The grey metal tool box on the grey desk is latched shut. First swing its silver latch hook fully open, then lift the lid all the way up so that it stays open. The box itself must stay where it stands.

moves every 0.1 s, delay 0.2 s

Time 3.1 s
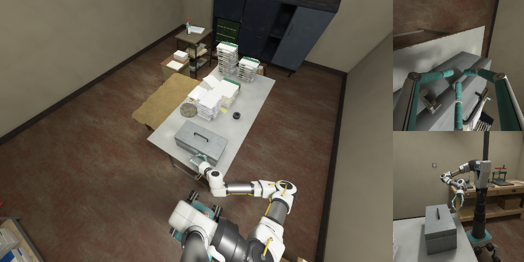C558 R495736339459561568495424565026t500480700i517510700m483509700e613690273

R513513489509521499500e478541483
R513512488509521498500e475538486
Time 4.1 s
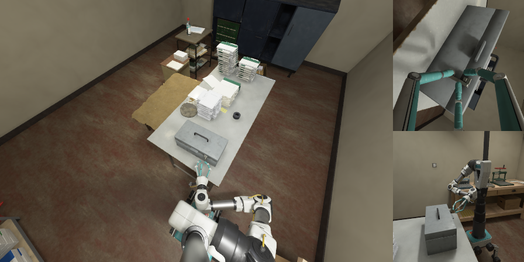C558 R510746333506542591523411540026t500480700i517510700m483509700e595720261

hold
hold
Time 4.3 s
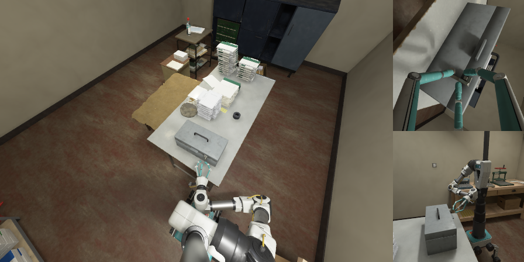C558 R511746333507542591523411539026t500480700i517510700m483509700e594721261

R498499500
hold
R498499500
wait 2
R501499502
R503499505
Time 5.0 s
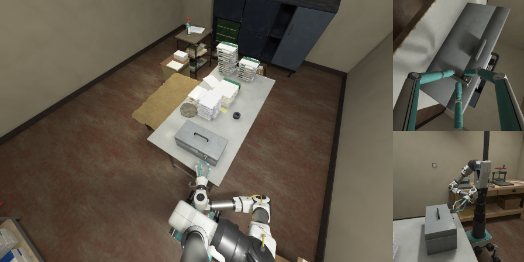C558 R510746333507542591523411539026t500480700i517510700m483509700e594721261

R507499510501499500500
R510500514e514489501
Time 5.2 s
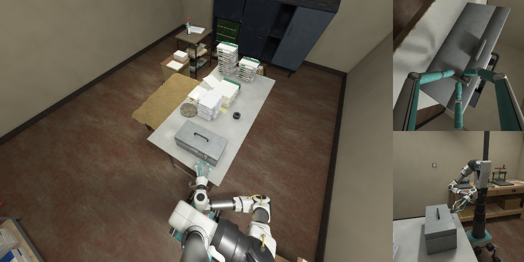C558 R511745333507542591523411539026t500480700i517510700m483509700e594721261

R512500515e515487501
R512500513e514488500
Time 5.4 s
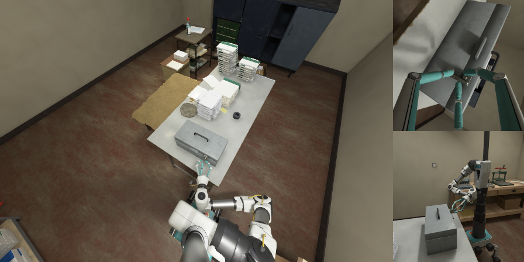C558 R512745335507541591523411539026t500480700i517510700m483509700e595720261

R512500506e513492497
R511500499e513494493
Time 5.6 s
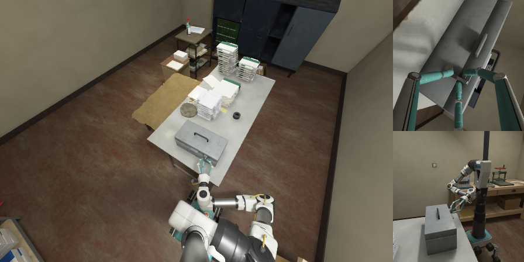C558 R515746338506541591523411539026t500480700i517510700m483509700e598718261

R513501494e514495490
R513503492e515495488
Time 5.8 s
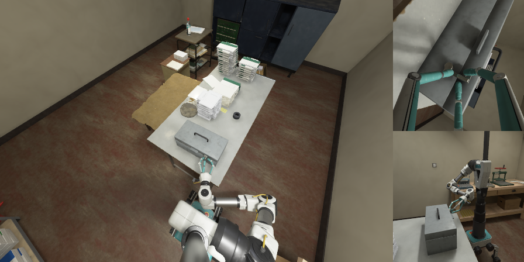C558 R517746339506541591523411539026t500480700i517510700m483509700e600716261

R514506490i496500499e515495486
R514509490e515495486
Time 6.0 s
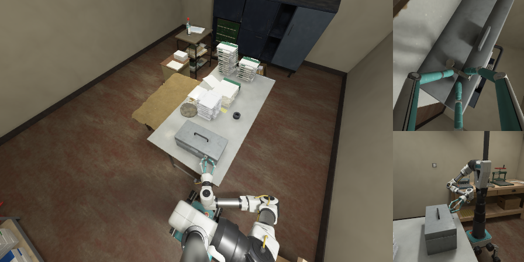C558 R519746338506541591523411539028t500480700i520509701m483509700e602715260

R513511491i495500499
R512513493i494499498
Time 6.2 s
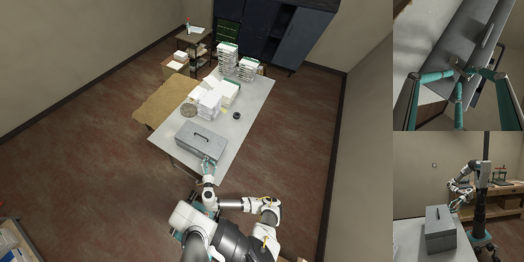C558 R522747336506541591523411539028t500480700i520510701m483509700e605715257

R510514494i493499498
R508514495
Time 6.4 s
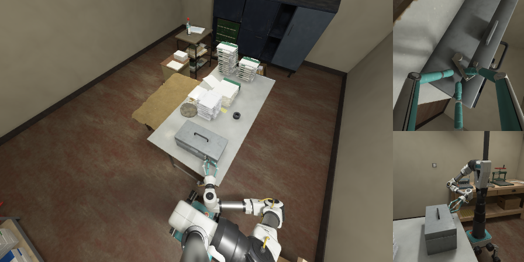C558 R524750335506541591523411539028t500480700i520511701m483509700e607714255

R505513496i494498498
R503512497
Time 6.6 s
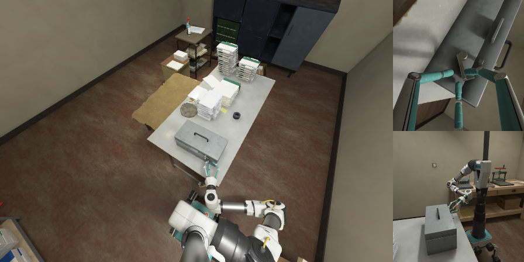C558 R526752334506541591523411539028t500480700i518511700m483509700e609714253

R501509498i494497498
R499506499
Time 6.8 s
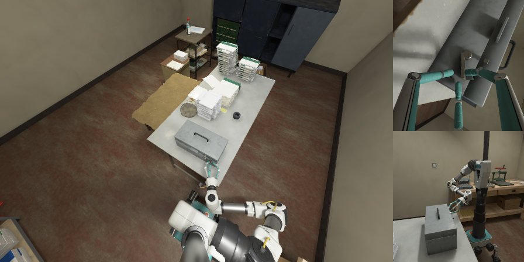C558 R527755333506541591523411539027t500480700i517511700m483509700e610714251

Ri495496499e501498501
hold
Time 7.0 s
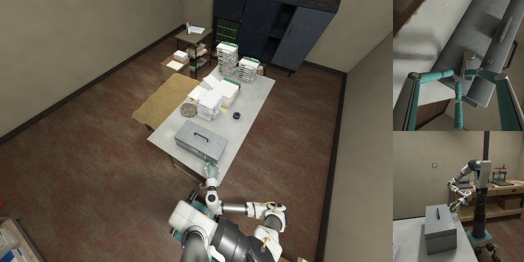C558 R528756333506541591523411538027t500480700i517512699m483509700e610714250

Ri496493499
hold
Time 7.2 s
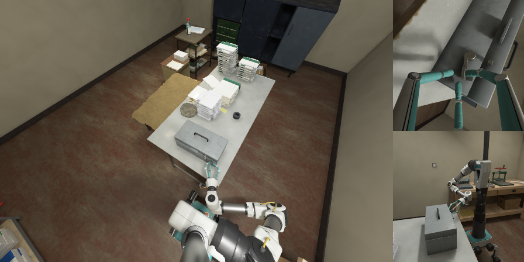C558 R528756333506541591523411538027t500480700i516513699m483509700e610714250

Ri496492499
R499500499i495491498
R497498498
R494494495i495490498
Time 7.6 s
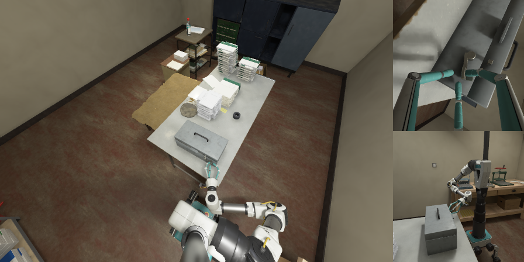C558 R528756333506541591523411538027t500480700i517513700m483509700e610714251

R485490491501501499500
R475487488503502497500i496492498e477516509
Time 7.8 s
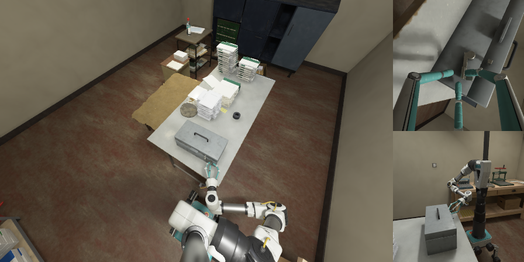C558 R527756333506541591523411538027t500480700i516512700m483509700e610714251

R461485497508504494500i499497499e456530511
R452484509512506490500i503505501e438539511
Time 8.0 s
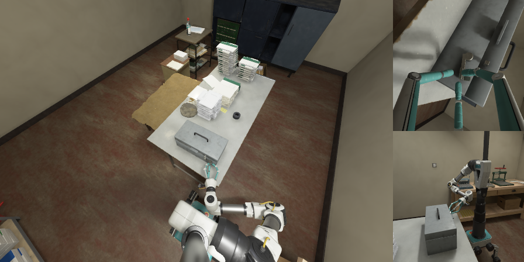C558 R525754331507540591523410538022t500480700i513504698m483509700e608715251

R447484518515507488500i504506502e426543505
R446484523517508488500e424537502
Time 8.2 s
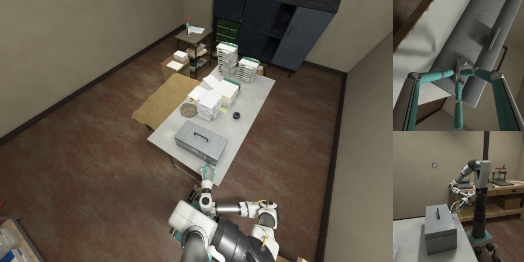C558 R518751331511535593520408532022t500480700i513503698m483509700e601720253

R449485527516508489500i502502501e427527504
R452487529514507490500
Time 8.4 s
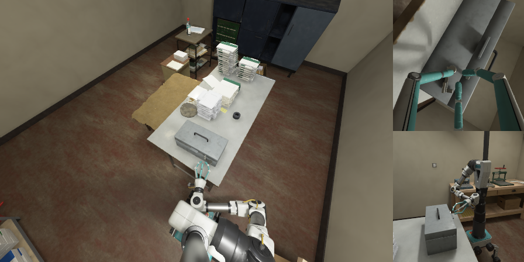C558 R509748335518525595514404523025t500480700i515508699m483509700e588728255

R460490529511505492500
R470493526508503494500
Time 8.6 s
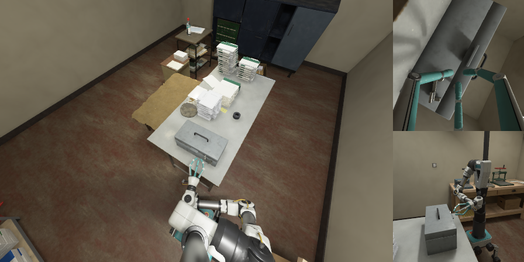C558 R501745340524514596508401512026t500480700i516509700m483509700e574733255

R481496520
R489497514
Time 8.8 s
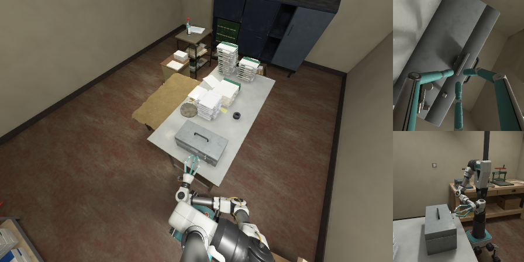C558 R495743345528506596504400505026t500480700i517509700m483509700e564735258

hold
R497499503500500500500
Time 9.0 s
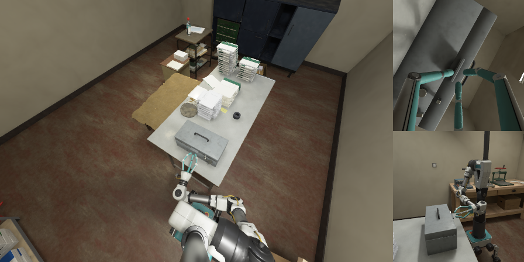C558 R492742348529503596502400503026t500480700i517509700m483509700e559735260

R498499500
hold
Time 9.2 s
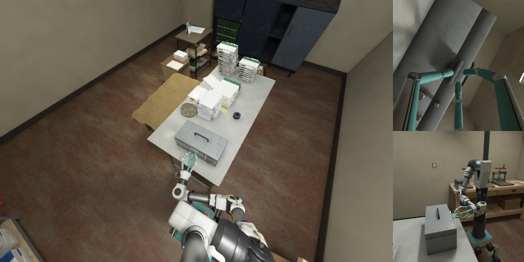C558 R491742350529503596502400503026t500480700i517509700m483509700e557734261

hold
R501499502
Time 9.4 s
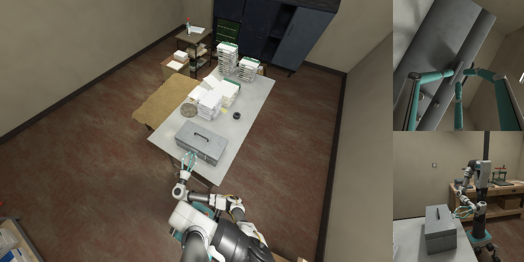C558 R491742350529503596502400503026t500480700i517509700m483509700e557734261

R503499506e505496506
R506499511
R508498514
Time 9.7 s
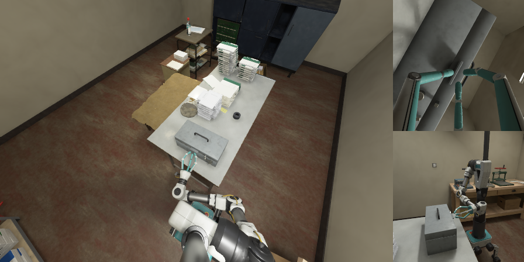C558 R491742350529503596502400503026t500480700i517509700m483509700e557734261

R507493512499499500500
R504486507498498501500
